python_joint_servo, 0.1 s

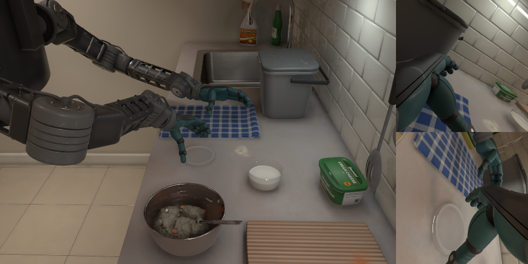R joints 83 32 -109 110 30 -43 29, 519 5 34, 46 -13 -88, 34 94 4, 96, tips 15 -24 116, 21 118 117, 4 117 119, -13 119 114. L joints 21 48 -39 95 26 -1 93, 630 191 75, 40 -86 -32, -92 -35 -20, 96, tips 15 25 116, 21 -118 116, 4 -119 118, -13 -120 114. Torso joints 489. Camera 597 -909 623, -6 86 -50, 100 5 -3
right.servo_j([1.450, 0.557, -1.895, 1.922, 0.517, -0.756, 0.513])
right.gripper.move(0.096)
right.move_thumb(0.015, -0.024, 0.116)
right.move_index(0.021, 0.118, 0.117)
right.move_middle(0.004, 0.117, 0.119)
right.move_ring(-0.013, 0.119, 0.114)
left.servo_j([0.358, 0.836, -0.686, 1.653, 0.453, -0.022, 1.627])
left.gripper.move(0.096)
left.move_thumb(0.015, 0.025, 0.116)
left.move_index(0.021, -0.118, 0.116)
left.move_middle(0.004, -0.119, 0.118)
left.move_ring(-0.013, -0.120, 0.114)
torso.move(0.489)

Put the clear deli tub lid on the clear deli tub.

right.servo_j([1.423, 0.552, -1.896, 1.909, 0.486, -0.749, 0.521])
right.move_thumb(0.015, -0.025, 0.115)
right.move_index(0.021, 0.114, 0.118)
right.move_ring(-0.013, 0.117, 0.116)
left.move_thumb(0.015, 0.025, 0.115)
